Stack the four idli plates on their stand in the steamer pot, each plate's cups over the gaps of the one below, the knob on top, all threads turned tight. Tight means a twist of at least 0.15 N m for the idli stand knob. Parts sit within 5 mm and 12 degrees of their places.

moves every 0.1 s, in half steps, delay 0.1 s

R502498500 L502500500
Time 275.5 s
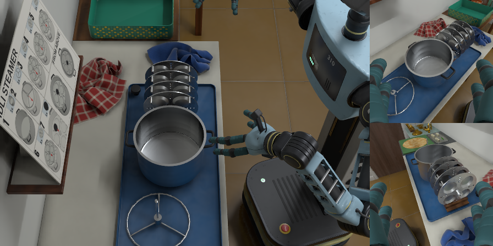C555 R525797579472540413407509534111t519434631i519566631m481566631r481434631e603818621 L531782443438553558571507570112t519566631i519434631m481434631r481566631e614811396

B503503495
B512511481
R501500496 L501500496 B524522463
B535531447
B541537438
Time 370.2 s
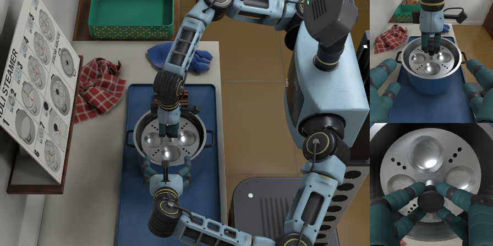C555 R488830477500600500493500400014t519484629i519515630m481515630r481484630e522761545 L488803429500544590600500500090t519553631i519447631m481447631r481553631e562793365

hold
hold
R501500502500492500500
R501498502500452500500
R502498500500406500500
R502498500500370500500
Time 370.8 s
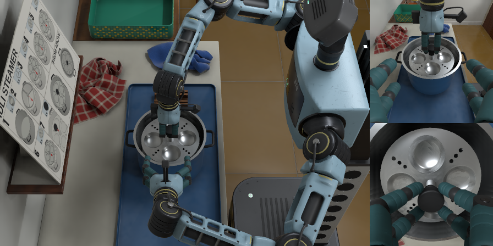C555 R488830477500600500508500400018t519482629i519517630m481516630r481482630e522762545 L488803429500544590600500500090t519553631i519447631m481447631r481553631e562793365

R502498500500356500500
R501500502500352500500
R501498502500352500500
R501500502500352500500i500499499
R503500503500350500500
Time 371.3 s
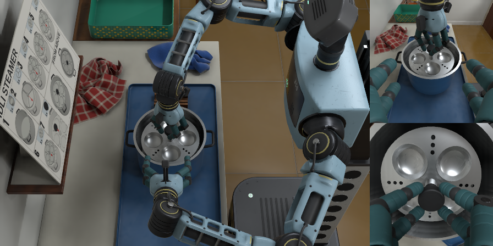C555 R488830477500600500594500467019t519482629i519518630m481516630r481482630e521765545 L488803429500544590600500500090t519553631i519447631m481447631r481553631e562793365

R501500502500350500500i500498499
R503498503500350500500
R501498502500352500500
R501498502500352500500i500497500
R501500502500352500500i500497500e500504500
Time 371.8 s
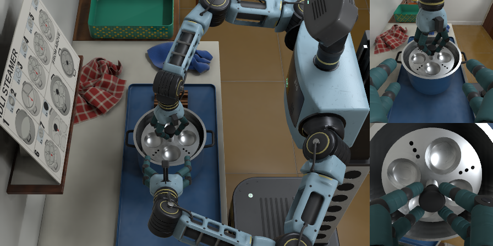C555 R488830477500600501579499561018t519482629i519517629m481517630r481482630e521768546 L488803429500544590600500500090t519553631i519447631m481447631r481553631e562793365

R501500502500352500500
R502500500498352500500i500498499
R502500500498352500500m500499500
R501498502498352500500
R501498502500350502500
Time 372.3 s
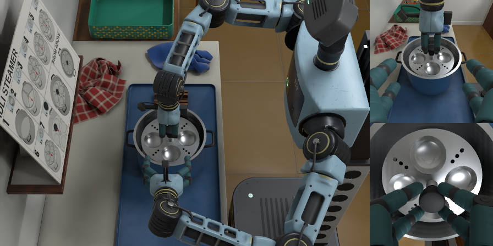C555 R488830477500600500472500596017t519482629i519515629m481517630r481482630e521769546 L488803429500544590600500500090t519553631i519447631m481447631r481553631e562793365

R501500502500350502500m500499499
R502500500500350500500i500501500
R502498500500352500500
R502498500500352500500
R501500502500352500500
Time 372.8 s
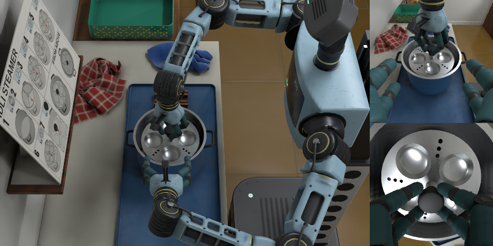C555 R488830477500600500402500519017t519482629i519516629m481516629r481482630e520771547 L488803429500544590600500500090t519553631i519447631m481447631r481553631e562793365

R503500503500352500500r500501499
R503500503500352500500r500502499
R503498503500360500500t499501501i500500502m500500502r500497501
R501498502500400500500t499501502
R502498500500446500500t500502502i500499502m500499502
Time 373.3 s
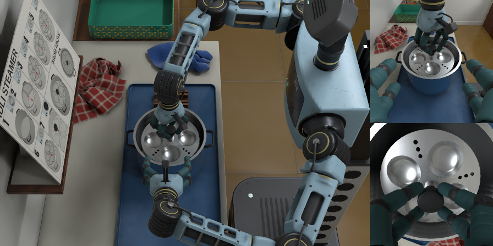C555 R488830477500600500432500427017t519483630i519516630m481516630r481480630e520773547 L488803429500544590600500500090t519553631i519447631m481447631r481553631e562793365

Rt500499501i500501501m500501501r500499501
Rt500510495i500484493m500485493r500517494
R501500502t500518490i500472485m500472485r500530486
R501500502500508500500t500512494i500481491m500481491r500520492
R501502502500548500500i500486493r500516493
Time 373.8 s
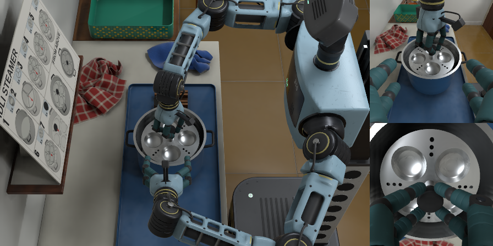C555 R488830477500600500438500422006t519487629i519510629m481511629r481486629e520773547 L488803429500544590600500500090t519553631i519447631m481447631r481553631e562793365

R501506502500596500500t499512495i500481490m500480489r500521490
R501506502500632500500t499514494i500479488m500477488r500523488e500494494
R503506503500644500500t499516492i500475485m500474484r500527485
R503506503500648500500t499518490i500472482m500471481r500530482
R504504501498650500500t499519489i500470480m500469479r500532480
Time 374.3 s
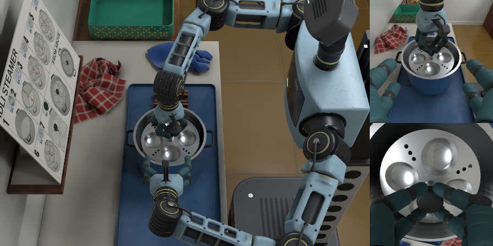C555 R488831477500600500400500496004t520489628i519509628m481511629r481486629e520772546 L488803429500544590600500500090t519553631i519447631m481447631r481553631e562792365

R504504501498650500500
R504504501498650500500t499519490i500470479m500468478r500533479
R504504499500648500500
R504504499500648500500
R502504499500650500500e502490499
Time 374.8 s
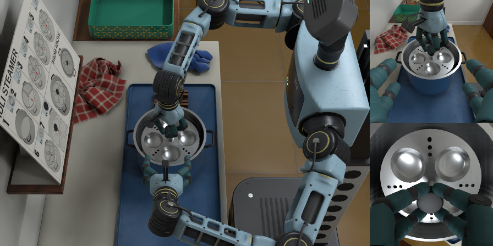C555 R488831477500600500441500581001t520491627i519509628m481511628r481486629e520771546 L488803429500544590600500500090t519553631i519447631m481447631r481553631e562792365

R502504500500650502500t498516491i500471480m500469479r500531480
R502504500500650502500t498515492i500472481m500470481r500531482
R502504500500650502500
R500504500500650500500i500473482m500471481r500530482
R500504500500650500500
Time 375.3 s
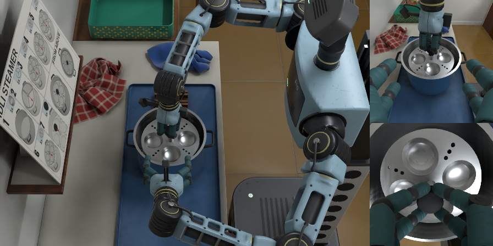C555 R488831477500600500545500589002t520491627i519509628m481511628r481486629e521769546 L488803429500544590600500500090t519553631i519447631m481447631r481553631e562793365

R500504500500648500500t499514493i500473483m500472482r500529483
R500504500500648500500
R500504502500650500500
R500504502500650500500
R500504502502650500500e502484490
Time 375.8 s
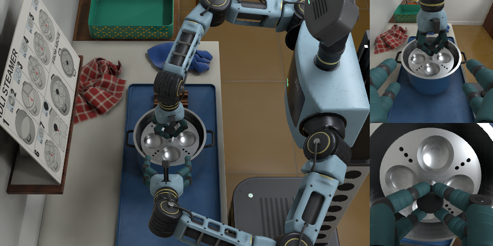C555 R488831477500600500600500490002t520491627i519509628m481511628r481486629e521767546 L488803429500544590600500500090t519553631i519447631m481447631r481553631e562793365

R499504504502650500500
R499504504500650500500i500474484m500473483r500528484
R499504504500650500500
R499502504500650500500
R501500504500642500500
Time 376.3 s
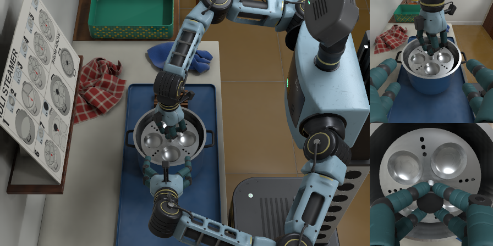C555 R488831476500600500547500412002t520491627i519509628m481511628r481486629e522763545 L488803429500544590600500500090t519553631i519447631m481447631r481553631e562793365

R500498506500600500500
R501498504500554500500
hold
Ri500475484
Rm500473484
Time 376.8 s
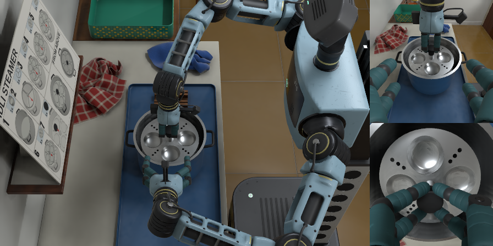C555 R488831477500600500493500400002t520491627i519509628m481511628r481486629e522762545 L488803429500544590600500500090t519553631i519447631m481447631r481553631e562793365

Rt498513493
Rt499511495i500478487m500476487r500525487
Rt499502499i500491495m500489495r500513495
Rt499491503i500507502m500505501r500498501
Rt499488503i500513503m500511502r500492502
R503500503t499487503i500514503m500512502r500492502
Rt499491502i500512502m500511502r500492502
R503500503t499497501i500504501m500504501r500496501
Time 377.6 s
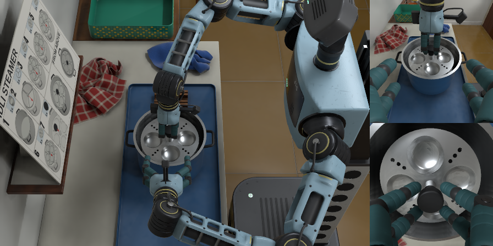C555 R488831477500600500493500400029t519477631i519522631m481522631r481478631e522762545 L488803429500544590600500500090t519553631i519447631m481447631r481553631e562793365

Rt499501500r500499500
R501498502500474500500t500502500i500498500m500499500r500501500
R502498500500428500500m500499500
R502498500500384500500m500499500
R504498501500360500500
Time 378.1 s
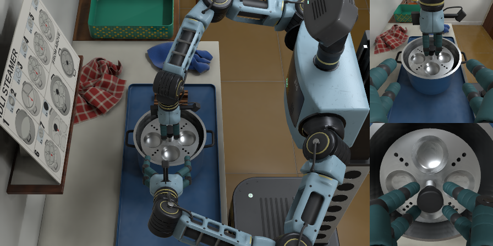C555 R488831477500600500526500403028t519478631i519522631m481523631r481478631e522763545 L488803429500544590600500500090t519553631i519447631m481447631r481553631e562793365

R504498501500354500500
R503498503500352500500
R501500502500352500500
R501498502500352500500
R502500500500352500500
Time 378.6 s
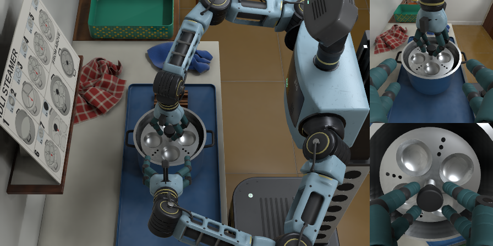C555 R488830477500600500599500488028t519478631i519522631m481522631r481478631e521766546 L488803429500544590600500500090t519553631i519447631m481447631r481553631e562793365

R503498503500352500500
R501500502500350500500
R501498502500350500500
R501500502500352500500
R501498502500352502500e500506502
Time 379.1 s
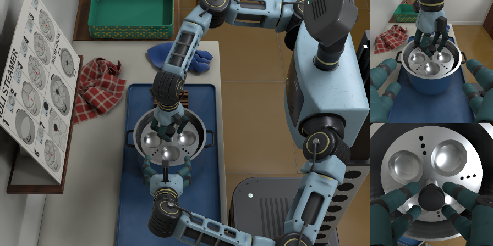C555 R488830477500600501556499583028t519478631i519522631m481522631r481478631e521769546 L488803429500544590600500500090t519553631i519447631m481447631r481553631e562793365

R503498503498352501500
R503500503498352500500
R503500503500352500500
R501500502500352500500
R502498500500350500500
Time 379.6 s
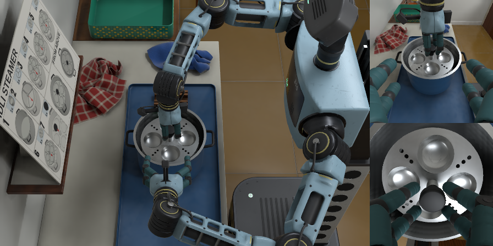C555 R488830477500600500452500588028t519478631i519522631m481522631r481478631e520771546 L488803429500544590600500500090t519553631i519447631m481447631r481553631e562792365

R502498500500350500500
R503498503500352500500
R503500503500352500500
R503500503498352500500
R501500502500352500500
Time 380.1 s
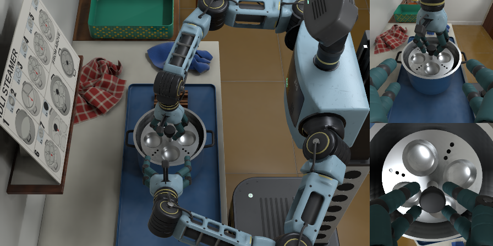C555 R488830477500600500400500509028t519478631i519522631m481522631r481478631e520772547 L488803429500544590600500500090t519553631i519447631m481447631r481553631e562792365

R501498502500352500500
R501498502500352500500
R502498500500376500500t500506500i500494500m500495500r500506500
R501500502500424500500
Rt500506500i500494500m500495500r500506500
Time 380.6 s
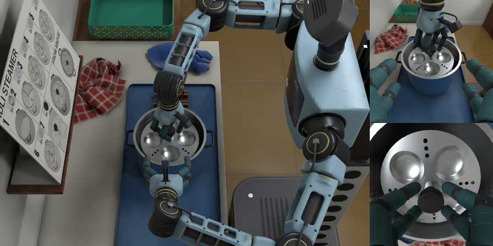C555 R488830477500600500435500424020t519482631i519519631m481519631r481481631e520773547 L488803429500544590600500500090t519553631i519447631m481447631r481553631e562792365

R503500503500492500500t500501500i500498500r500502500
Rt500506497i500491496m500491497r500510496
Rt500510495i500484492m500484493r500518492
R502500500500526500500t500506497i500491496m500490496r500512495
R502504500500572500500t500506498i500490496m500487494r500515494e501494496
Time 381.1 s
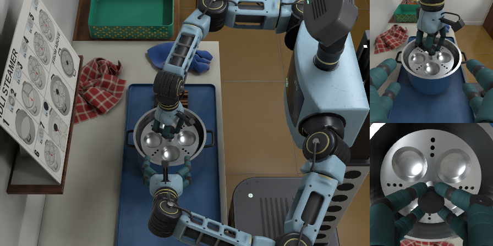C555 R488831477500600500433500426007t519488629i519511629m481515630r481485630e520774547 L488803429500544590600500500090t519553631i519447631m481447631r481553631e562792365

R504504501500616500500t500509497i500485494m500482492r500520491
R504504501500640500500t500511496i500482492m500479490r500523489
R504504501500646500500t499512494i500480490m500476488r500525487
R504504501500648500500t499512494i500478488m500475487r500526486
R504504501498648501500t499510495i500480489m500477488r500525487
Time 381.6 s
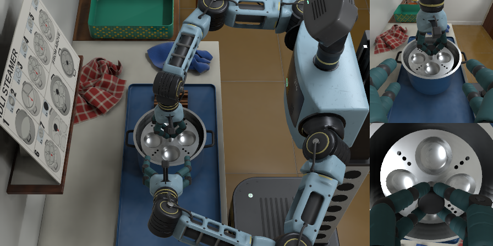C555 R488831477500600500400500507002t519491628i519510629m481514630r481486630e520772546 L488803429500544590600500500090t519553631i519447631m481447631r481553631e562793365

R504504501500650502500t499509496i500481490m500478489r500523489
R504502501500650500500t499508496i500482491m500479490r500522489
R504502501500650500500
R504504501500650500500i500483491
R504504501500650502500m500480490e502490500
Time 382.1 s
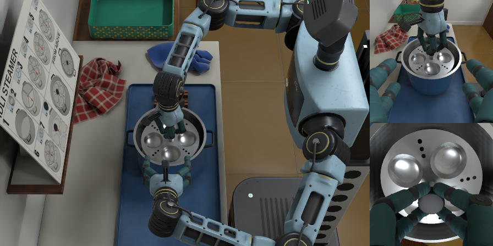C555 R488831477500600501460500592003t519491628i519510629m481514630r481486630e520771546 L488803429500544590600500500090t519553631i519447631m481447631r481553631e562793365

R504504501500650502500
R504502501500648502500m500479490
R504502501500648500500
R502504500500648500500
R502504500500650500500
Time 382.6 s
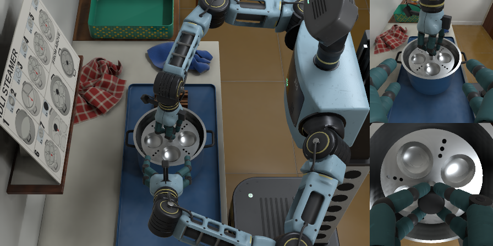C555 R488831477500600500571500570003t519491628i519510629m481514630r481486630e521769546 L488803429500544590600500500090t519553631i519447631m481447631r481553631e562793365

R502504500500650500500
R502502500500650500500
R502502500500650500500
R500504500500648500500t499509496i500482491
R500504500500648500500e502486492
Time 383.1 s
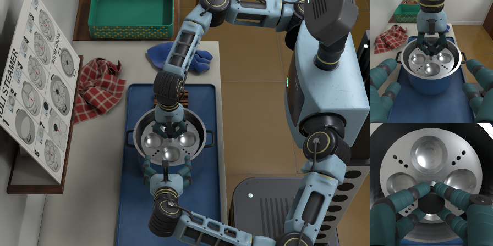C555 R488831477500600500595499469003t519491628i519510629m481514630r481486630e521767546 L488803429500544590600500500090t519553631i519447631m481447631r481553631e562793365

R500504500500648500500
R500502502502650500500
R500502502500650500500
R500498502500650500500
R499498504500624500500
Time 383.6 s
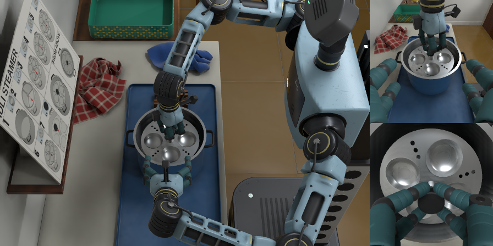C555 R488831476500600500517500401003t519491628i519510629m481514630r481486630e521764545 L488803429500544590600500500090t519553631i519447631m481447631r481553631e562793365

R501498504500576500500
R501498504500534500500
hold
Rt499507497i500485493m500482492r500519491
Rt499505498i500487494m500484493r500517493
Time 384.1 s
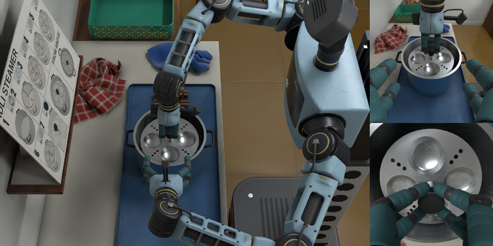C555 R488831477500600500493500400004t519490629i519511629m481514630r481485630e522763545 L488803429500544590600500500090t519553631i519447631m481447631r481553631e562793365

Rt499503499i500490496m500487495r500514495
Rt499500500i500495498m500492497r500509497
Rt499493502i500504501m500501500r500500499
Rt499489502i500511502m500507501r500494501
Rt499488502i500512502m500507501r500493501
Rt500491501i500511502m500507501r500493501
R504498501t500497501i500505501m500504501
Ri500501500m500501500r500499500
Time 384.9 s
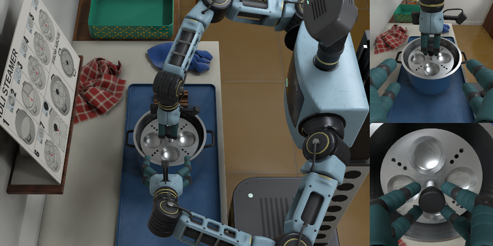C555 R488831477500600500493500400030t519477631i519523631m481522631r481478631e522763545 L488803429500544590600500500090t519553631i519447631m481447631r481553631e562793365

R504498501500492500500t500501500
R501498502500452500500
R501498502500404500500i500499500
R501498502500370500500
R501498502500356500500
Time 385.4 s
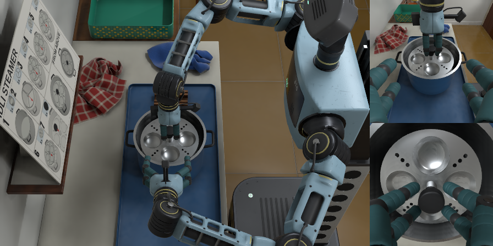C555 R488831477500600500526500403028t519478631i519522631m481522631r481478631e521764545 L488803429500544590600500500090t519553631i519447631m481447631r481553631e562793365

R503500503500352500500
R504498501500352500500
R504498501500350500500
R502498500500352500500
R501500502500352500500
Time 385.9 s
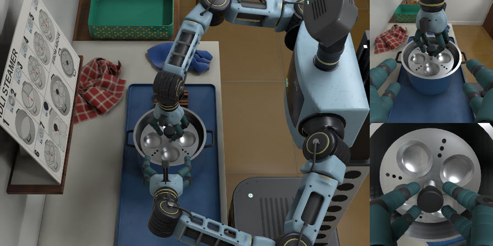C555 R488831477501600500599499489028t519478631i519522631m481522631r481478631e521767545 L488803429500544590600500500090t519553631i519447631m481447631r481553631e562793365

R501500502500352500500
R503500503500352500500
R503500503500350500500
R501498502498352501500
R501498502498352500500
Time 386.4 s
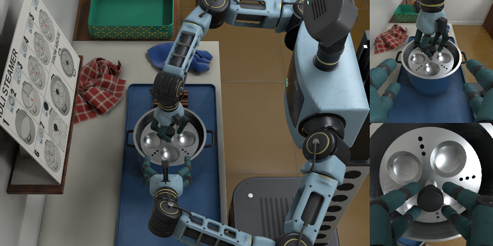C555 R488831477500600501556499583028t519478631i519522631m481522631r481478631e521770546 L488803429500544590600500500090t519553631i519447631m481447631r481553631e562793365

R501498502500352500500e500504500
R501500502500350500500
R503498503500350500500
R503500503498352500500
R503498503498352500500
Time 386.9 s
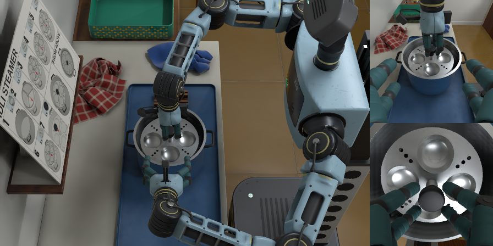C555 R488831477500600501461500592028t519478631i519522631m481522631r481478631e520771546 L488803429500544590600500500090t519553631i519447631m481447631r481553631e562792365

R501500502500352500500
R501500502500352500500
R502500500500352500500
R502498500498352500500
R501498502500350500500
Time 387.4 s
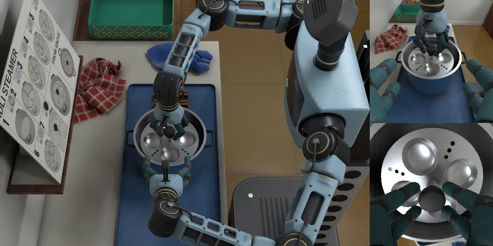C555 R488831477500600500400500509028t519478631i519522631m481522631r481478631e520773546 L488803429500544590600500500090t519553631i519447631m481447631r481553631e562792365

R501498502500350500500
R503500503500360500500t500505500i500495500m500496500r500505500
R503500503500400500500
Rt500505500i500495500m500496500r500505500
R501498502500482500500t500504500i500495500m500496500r500505500
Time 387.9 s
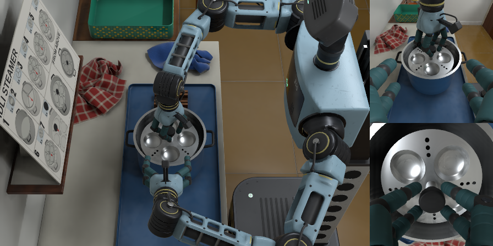C555 R488831477500600500437500422018t519483631i519518631m481519631r481482631e520774547 L488803429500544590600500500090t519553631i519447631m481447631r481553631e562792365

Rt500501500i500499500m500498500r500501500
Rt500506497i500490496m500490496r500510496
R504500501500508500500t500512495i500481491m500481492r500519491
R504502501500550500500t500509496i500484493m500484494r500516493
R503504503500596500500t500509496i500483492m500484493r500517492
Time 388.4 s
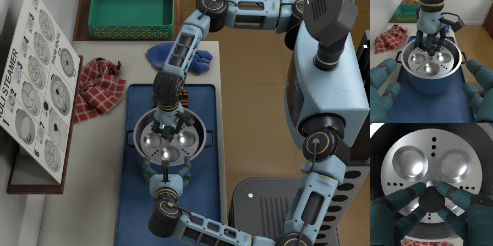C555 R488831477500600500436500423008t519488629i519513630m481514630r481487630e520774546 L488803429500544590600500500090t519553631i519447631m481447631r481553631e562792365

R503506503500630500500t500509496i500483492m500483492r500518492e500496498
R503504503500644500500t500510495i500480490m500480490r500520490
R503504503500648500500t499512495i500477488m500477489r500523488
R503504503500650500500t499513494i500475486m500475487r500525486
R503504503500650502500t499514494i500474486m500474486r500526486
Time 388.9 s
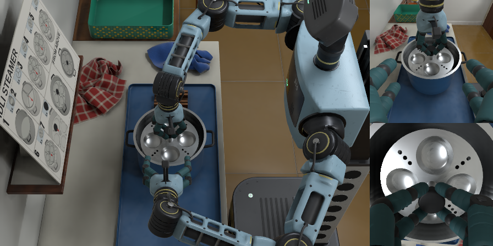C555 R488831477500600500400500507006t519489628i519512629m481513629r481488629e520772546 L488803429500544590600500500090t519553631i519447631m481447631r481553631e562792365

R503504503500650502500t499513494
R503504503500650502500i500475486m500475486r500525486
R505504503500650500500t499512495i500476487m500476487r500524487e501492496
R505504503500650500500
R505504503500648500500
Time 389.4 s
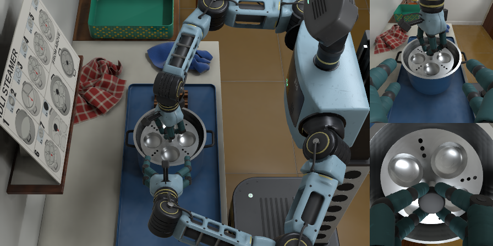C555 R488831477500600500471500596006t519489629i519512629m481513629r481488629e520771546 L488803429500544590600500500090t519553631i519447631m481447631r481553631e562793365

R503504503500648500500t499512495i500477488m500477488r500523488
R503504503500648500500
R503504503500650500500
R503504503500650500500t499511495i500478488m500478489r500522488
R504504501500650500500
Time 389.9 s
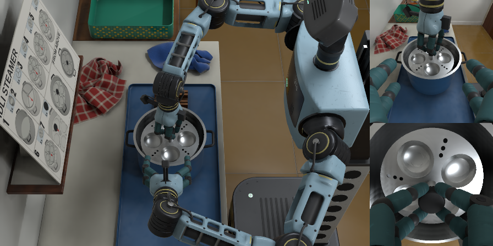C555 R488831477500600500563500578006t519489629i519512629m481513629r481488629e521770546 L488803429500544590600500500090t519553631i519447631m481447631r481553631e562793365

R504504501500650500500
R504504501500650500500
R504504501500650500500e501488494
R504504501500650500500
R504504501500648500500
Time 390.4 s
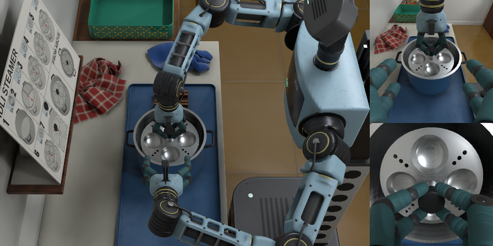C555 R488831477500600500595500469006t519489629i519512629m481513629r481487629e521767546 L488803429500544590600500500090t519553631i519447631m481447631r481553631e562793365

R504504501500648500500
R504504501500648500500
R504500501498650500500
R504498501498642500500
R501498502500602500500
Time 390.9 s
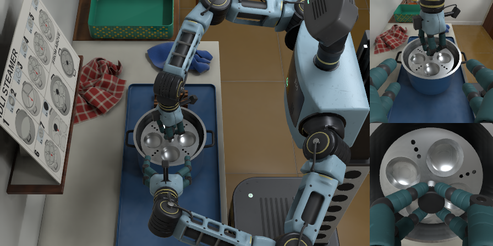C555 R488831477500600500517500401006t519489629i519512629m481513629r481487629e521765545 L488803429500544590600500500090t519553631i519447631m481447631r481553631e562793365

hold
R501498502500518500500
Rt499509496i501481491m501481491r501520490
Rt499506498i501486494m501486494r501516493
Ri501486494m501486494r501516493
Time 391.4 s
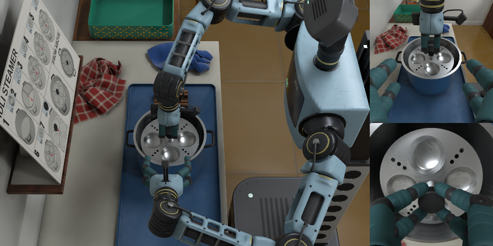C555 R488831477500600500493500400007t519489629i519512629m481513629r481487630e521764545 L488803429500544590600500500090t519553631i519447631m481447631r481553631e562793365

Rt500503499i500492497m500492497r500508497
Rt500501500i500499500m500499500r500501500
Rt500498500i500502500m500502500r500498500
Rt500496500i500504500m500504500r500496500
Ri500504499
Rt500497500m500503500
Rr500498500
Ri500501500m500500499
